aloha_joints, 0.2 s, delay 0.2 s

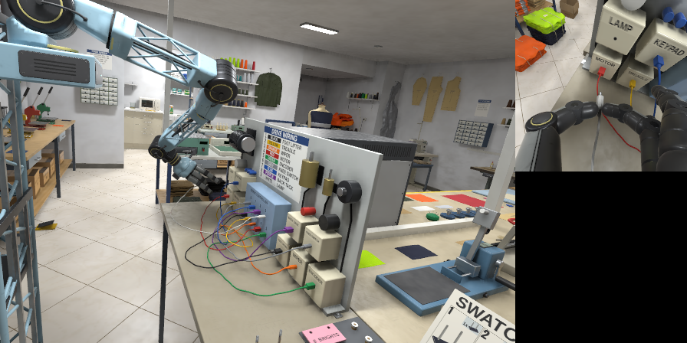R joints 0 100 45 108 19 -83 29, 602 366 134, 76 5 -65, 25 -94 21, 4, tips 0 -16 160, 30 94 176, 0 11 162, -30 94 176. Torso joints 950. Base. Camera 230 -982 565, 43 87 -24, 90 -41 11
[-0.001, 1.748, 0.786, 1.877, 0.332, -1.451, 0.500, 0.03, 0.000, -0.016, 0.160, 0.030, 0.094, 0.176, 0.000, 0.011, 0.162, -0.030, 0.094, 0.176, 0.950, 0.000, 0.000, 0.000]

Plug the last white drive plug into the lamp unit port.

[-0.092, 1.714, 0.908, 1.708, 0.609, -1.572, 0.353, 0.00, 0.000, 0.004, 0.145, 0.030, 0.094, 0.176, 0.000, -0.020, 0.138, -0.030, 0.094, 0.176, 0.950, 0.000, 0.000, 0.000]
